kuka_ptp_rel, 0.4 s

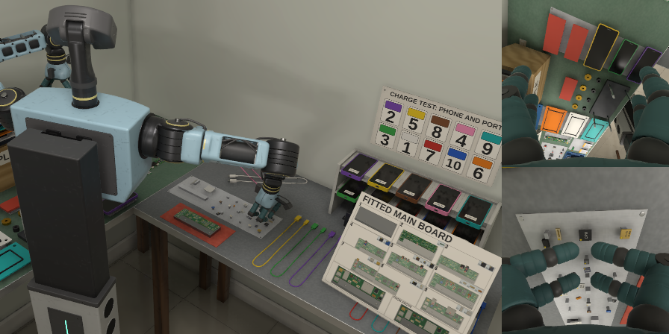R joints 74 81 -111 95 -89 48 34, 386 -429 878, 5 13 -99, -93 38 0, 10, tips 19 -13 109, 19 13 109, -19 13 109, -19 -13 109. L joints 116 73 -102 113 101 -98 130, 418 319 1177, 0 0 -100, 0 -100 0, 112, tips 19 66 131, 19 -66 131, -19 -66 131, -19 66 131. Torso joints 821. Base. Camera -1015 -670 1982, 83 18 -53, 25 -96 7

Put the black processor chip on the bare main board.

R: PTP_REL {A1 -0.65, A2 -0.81, A3 -0.25, A4 -0.81, A5 0.28, A6 -0.74, A7 -1.09}
R: GRIP(10.2)
